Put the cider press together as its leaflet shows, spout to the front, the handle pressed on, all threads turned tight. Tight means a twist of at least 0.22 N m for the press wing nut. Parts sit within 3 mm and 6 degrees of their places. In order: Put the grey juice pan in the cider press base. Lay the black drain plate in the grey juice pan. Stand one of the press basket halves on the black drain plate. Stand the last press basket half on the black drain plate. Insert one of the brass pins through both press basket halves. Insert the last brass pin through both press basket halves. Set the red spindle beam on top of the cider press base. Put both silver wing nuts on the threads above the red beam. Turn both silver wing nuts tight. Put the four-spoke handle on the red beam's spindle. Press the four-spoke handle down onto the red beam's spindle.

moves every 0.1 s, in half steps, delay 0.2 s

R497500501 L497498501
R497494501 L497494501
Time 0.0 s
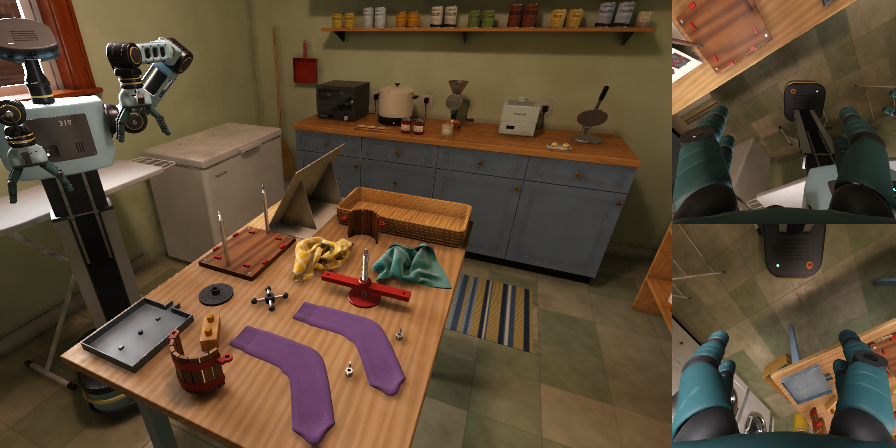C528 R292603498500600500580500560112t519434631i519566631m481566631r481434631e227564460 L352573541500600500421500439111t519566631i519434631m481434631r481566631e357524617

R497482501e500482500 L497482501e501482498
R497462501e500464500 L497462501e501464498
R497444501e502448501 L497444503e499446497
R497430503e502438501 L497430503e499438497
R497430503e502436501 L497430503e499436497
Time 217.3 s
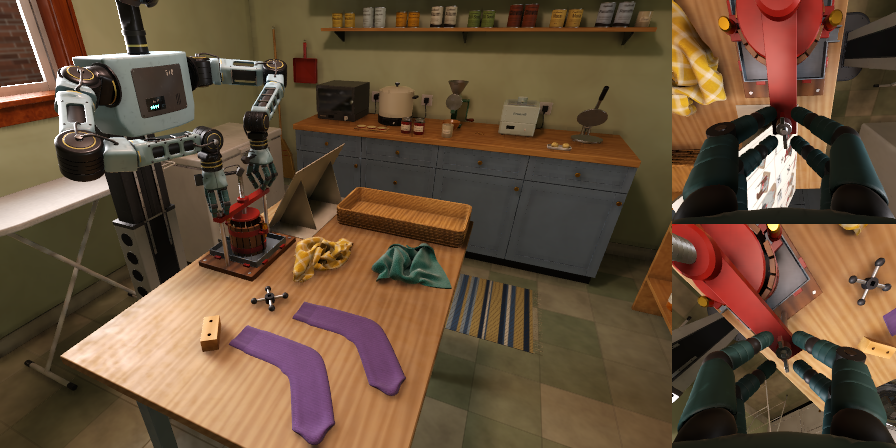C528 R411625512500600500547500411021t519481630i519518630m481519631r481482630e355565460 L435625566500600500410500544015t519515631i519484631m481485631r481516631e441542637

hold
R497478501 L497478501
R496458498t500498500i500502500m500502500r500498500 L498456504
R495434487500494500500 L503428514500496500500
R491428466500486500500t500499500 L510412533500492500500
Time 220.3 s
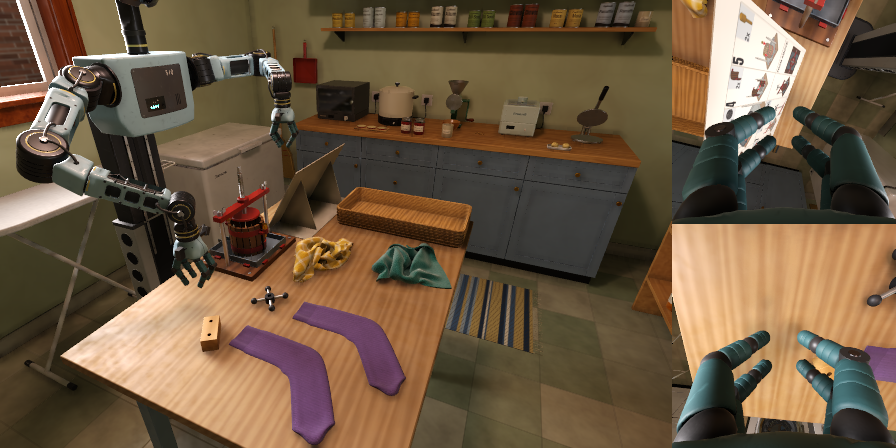C528 R404657467500600499597500476028t519478631i519522631m481522631r481478631e339564453 L451599607500600500400500508017t519517631i519483631m481483631r481517631e419535675

B507468556
B509463566
B510459573
B511457577
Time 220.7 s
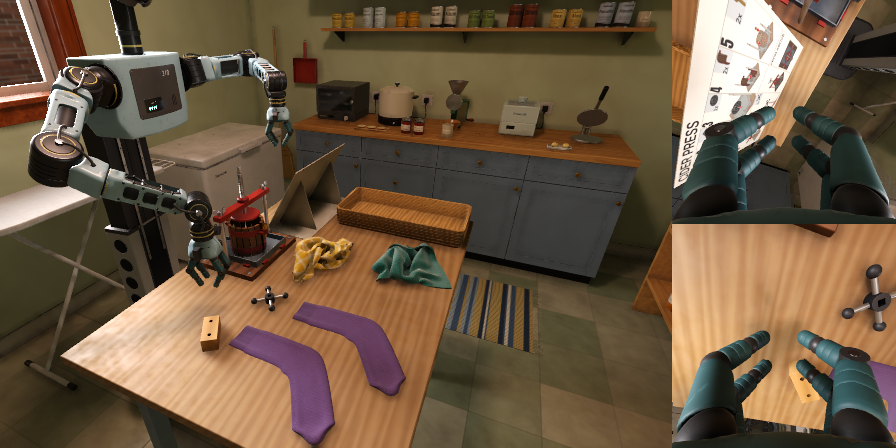C528 R418657466500600500600500491028t519478631i519522631m481522631r481478631e355564443 L443599611500600500400500493017t519517631i519483631m481483631r481517631e402534674

B511456578
B510458575
B509461569
B508466561
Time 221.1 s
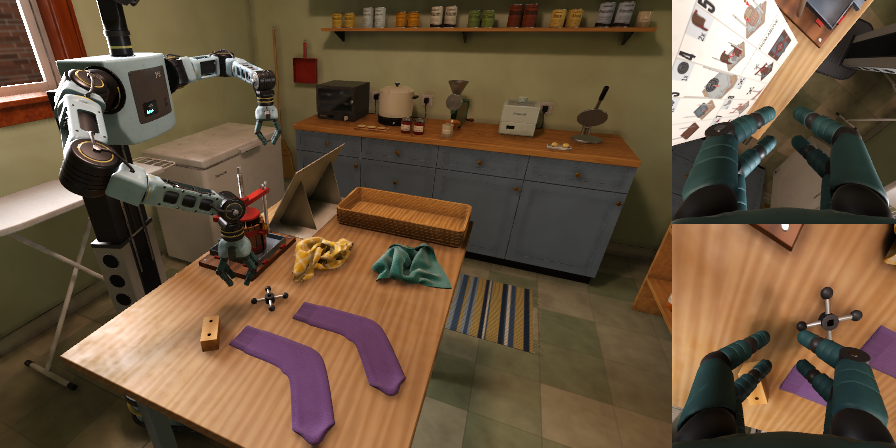C528 R438657469500600500599500513028t519478631i519522631m481522631r481478631e382564433 L431599616500600500404500472017t519517631i519483631m481483631r481517631e377535669

B507472550
B505480536
B502489520
hold
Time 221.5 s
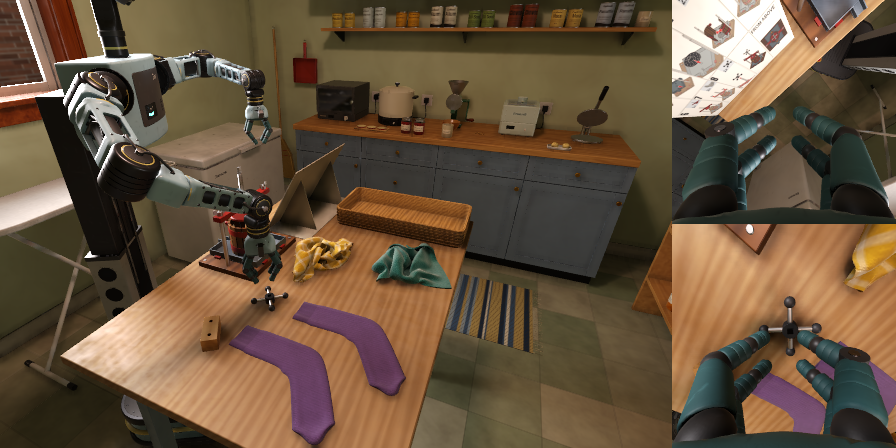C528 R451657473500600500596500527028t519478631i519522631m481522631r481478631e401564429 L423599617500600500409500458017t519517631i519483631m481483631r481517631e361535662

hold
hold
hold
hold
